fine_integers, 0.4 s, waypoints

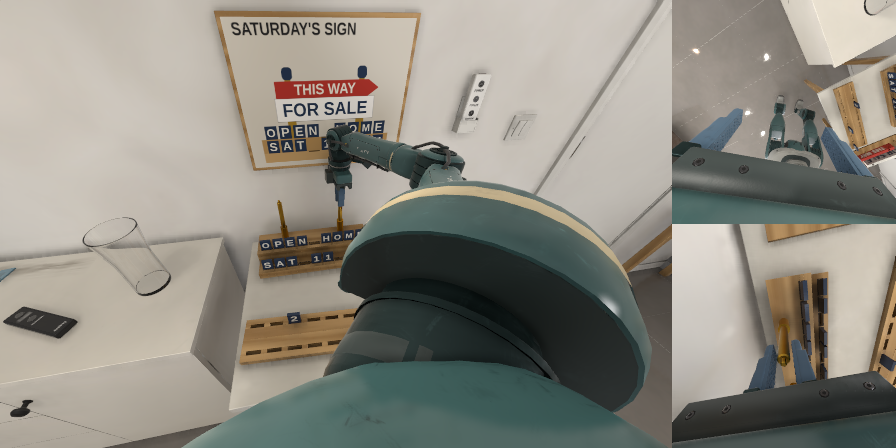R 408 -628 209, -1 0 -100, -73 69 0, 22. L 384 164 541, 0 0 -100, 0 -100 0, 110. Base. Head -58 40. Camera 75 -72 649, 41 -65 -64, -85 -53 0
40827,-62850,20856,12395,-28788,21,2216,38356,16361,54086,31414,17,22,11000,0,0,0,-10116,6985

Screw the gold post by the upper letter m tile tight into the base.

40808,-62924,20934,23555,-20579,58,2216,38335,16349,54099,31415,17,25,11000,-11,-5,-5,-10094,6979
